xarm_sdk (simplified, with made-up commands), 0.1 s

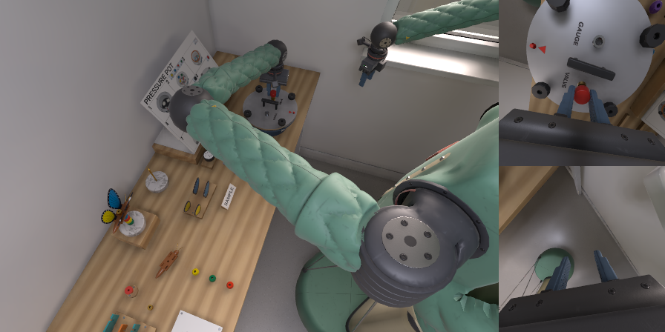R 587 -445 177, 0 1 -100, 13 -99 -1, 45. L 804 -128 138, 0 0 -100, 78 62 0, 26. Base. Camera 126 475 1073, 42 -28 -86, -61 -79 -4
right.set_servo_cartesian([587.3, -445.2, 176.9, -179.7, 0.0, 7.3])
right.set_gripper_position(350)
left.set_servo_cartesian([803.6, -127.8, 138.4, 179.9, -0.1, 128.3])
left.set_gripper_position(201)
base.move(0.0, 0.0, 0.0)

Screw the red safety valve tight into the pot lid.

right.set_servo_cartesian([587.5, -445.3, 176.7, -179.7, 0.0, 7.3])
left.set_servo_cartesian([803.8, -128.1, 138.8, 179.9, -0.1, 128.3])
left.set_gripper_position(309)
